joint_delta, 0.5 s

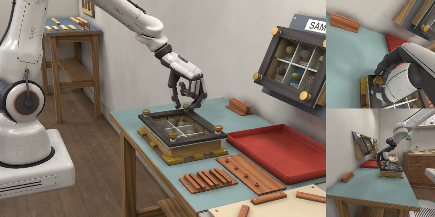R joints -17 9 114 -57 47 67, 619 82 92, -2 -1 -100, 85 -52 -1, 32, tips 21 40 177, 33 93 178, 9 93 177, -14 58 94, -31 56 84. Torso joints 469. Base. Camera 14 -1145 555, 37 87 -33, 92 -39 1

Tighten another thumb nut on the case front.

R531472535560386394499t500501500i500500500m500500500r500500500l500500500 B500500500
